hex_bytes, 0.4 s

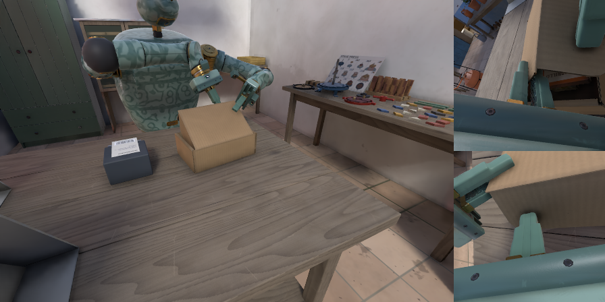R -34 217 757, 46 84 -27, -76 23 -60, 0. L 26 220 710, -47 37 -80, -31 79 54, 6. Base. Camera 365, -1 48 88, 100 1 0

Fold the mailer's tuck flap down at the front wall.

8AE8449068119437AEFFF8007FE7FA800800800FFF800800800
